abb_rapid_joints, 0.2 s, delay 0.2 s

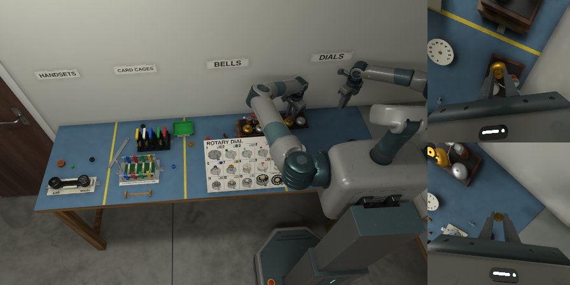R joints 89 34 -104 86 -90 76 -158, 676 -218 166, 0 0 -100, 50 -86 0, 25. L joints 83 14 -108 71 -91 69 0, 686 60 77, 0 1 -100, 86 51 0, 25. Torso joints 908. Base. Camera -423 542 1421, 58 -1 -81, -5 -100 -2
T_ROB_R: MoveAbsJ [89.1,34.0,-103.6,85.8,-89.9,76.0,-158.3], vmax, fine, tool0;
T_ROB_R: g_MoveTo 24.7;
T_ROB_L: MoveAbsJ [82.8,13.7,-108.1,71.3,-91.0,69.1,-0.1], vmax, fine, tool0;
T_ROB_L: g_MoveTo 24.8;
Set_torso [908.0];
Set_base [0.0,0.0,0.0];

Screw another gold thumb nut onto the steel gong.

T_ROB_R: g_MoveTo 0.0;
T_ROB_L: MoveAbsJ [82.3,13.4,-108.2,70.7,-91.2,68.8,-0.2], vmax, fine, tool0;
T_ROB_L: g_MoveTo 0.0;
Set_base [0.0,-0.1,0.0];
